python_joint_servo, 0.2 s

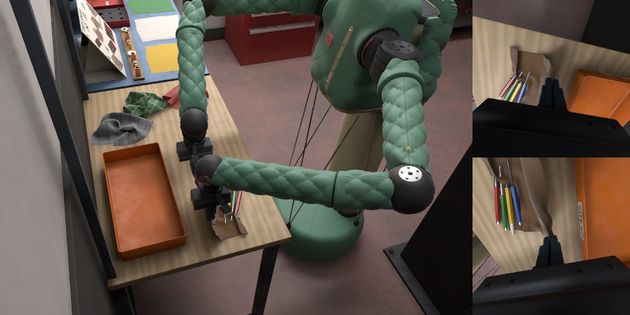R joints 97 1 -110 81 -81 71 -12, 757 251 971, 0 0 -100, 100 0 0, 2. L joints 92 64 -104 102 88 -77 -51, 757 444 963, 0 0 -100, 100 0 0, 2. Torso joints 735. Base. Camera 967 1176 2011, -25 -65 -72, -95 31 5
right.servo_j([1.690, 0.011, -1.913, 1.419, -1.407, 1.247, -0.207])
right.gripper.move(0.002)
left.servo_j([1.611, 1.118, -1.820, 1.788, 1.532, -1.352, -0.898])
left.gripper.move(0.002)
torso.move(0.735)
base.move(0.000, 0.000, 0.000)

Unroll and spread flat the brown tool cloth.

right.servo_j([1.688, 0.005, -1.909, 1.394, -1.400, 1.256, -0.229])
right.gripper.move(0.001)
left.servo_j([1.612, 1.110, -1.814, 1.769, 1.535, -1.354, -0.904])
left.gripper.move(0.000)
